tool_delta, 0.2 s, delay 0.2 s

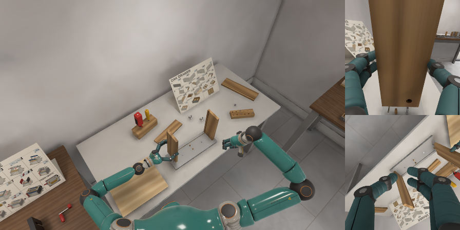R 289 1069 582, -26 94 24, -96 -26 -3, 17, tips 0 -18 146, 12 17 146, -12 16 147. L -27 1217 656, 81 0 58, 58 0 -81, 88, tips 0 53 146, 12 -52 147, -12 -52 147. Base. Camera 1403, -1 80 60, 100 2 0

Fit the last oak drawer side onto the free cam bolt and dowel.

R500500500500500500501i500500500m500500500 L495500496501501500485t500456491i500535495m500536495 B500500500
